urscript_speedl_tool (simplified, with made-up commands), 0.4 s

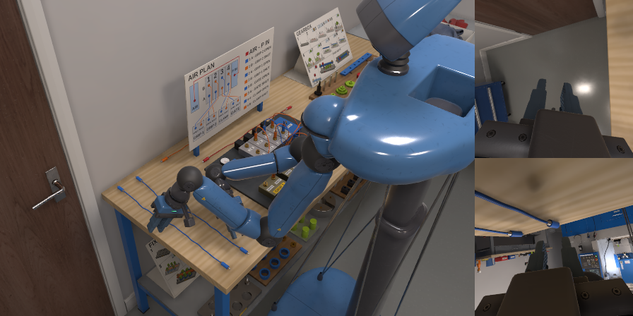R 24 1225 991, 37 56 -74, 90 0 44, 24. L -236 1096 911, -51 85 -9, 75 50 44, 24. Base. Camera 1279, 1 66 75, 100 -2 0

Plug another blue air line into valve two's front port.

right: speedl(in_tool([0.004, 0.001, 0.097, 0.00, 0.00, 0.00]), a=5)
right: rq_move(189)
left: speedl(in_tool([0.000, 0.000, 0.000, 0.00, 0.00, 0.00]), a=5)
left: rq_move(189)
set_base([0.000, 0.000, 0.000])
